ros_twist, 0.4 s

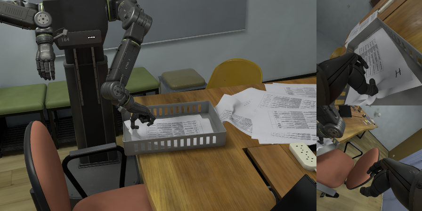R 440 -100 1020, 0 0 -100, 100 0 0, 39, tips 13 13 104, 18 65 105, 3 65 105, -10 66 102, -23 68 92. L 556 218 810, -1 1 -100, 21 -98 -2, 20, tips 14 -17 90, 14 -62 91, 6 -36 62, -8 -34 55, -18 -33 50. Camera 1834 106 1536, -89 12 -44, 16 99 -5

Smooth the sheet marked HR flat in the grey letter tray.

right_twist: {linear: {x: 0.000, y: 0.000, z: 0.000}, angular: {x: 0.00, y: 0.00, z: 0.00}}
right_gripper: {position: 0.040}
right_thumb: {thumb_x: 0.000, thumb_y: 0.000, thumb_z: 0.000}
right_index: {index_x: 0.000, index_y: 0.000, index_z: 0.000}
right_middle: {middle_x: 0.000, middle_y: 0.000, middle_z: 0.000}
right_ring: {ring_x: 0.000, ring_y: 0.000, ring_z: 0.000}
right_little: {little_x: 0.000, little_y: 0.000, little_z: 0.000}
left_twist: {linear: {x: 0.005, y: -0.026, z: -0.069}, angular: {x: 0.00, y: 0.00, z: 0.01}}
left_gripper: {position: 0.020}
left_thumb: {thumb_x: 0.000, thumb_y: 0.000, thumb_z: 0.000}
left_index: {index_x: 0.000, index_y: 0.000, index_z: 0.000}
left_middle: {middle_x: 0.000, middle_y: 0.000, middle_z: 0.000}
left_ring: {ring_x: 0.000, ring_y: 0.000, ring_z: 0.000}
left_little: {little_x: 0.000, little_y: 0.000, little_z: 0.000}
